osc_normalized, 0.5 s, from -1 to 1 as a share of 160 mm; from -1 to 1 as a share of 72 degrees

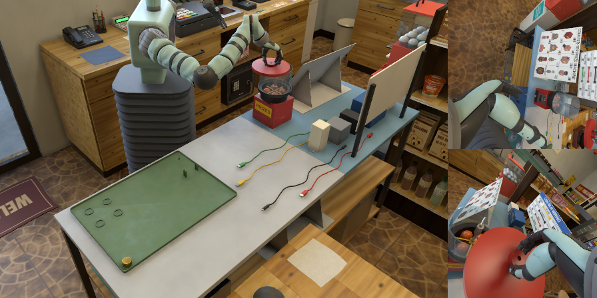R 518 -208 369, -1 8 -100, 99 14 1, 27, tips 13 20 104, 20 59 105, 6 60 105. L 300 300 374, 36 -93 -8, -39 -23 89, 81, tips 13 10 103, 18 -89 104, 3 -90 105. Base. Camera 342 -1691 1063, -1 79 -62, 100 2 1

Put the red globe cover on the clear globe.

[0.241, 0.670, 0.038, -0.001, 0.011, 0.216, 0.69, 0.000, 0.000, 0.000, 0.000, 0.000, 0.000, 0.000, 0.000, 0.000, 0.001, 0.005, -0.001, 0.000, 0.000, 0.000, -1.00, 0.000, 0.000, 0.000, 0.000, 0.000, 0.000, 0.000, 0.000, 0.000, 0.000, 0.000, 0.000]
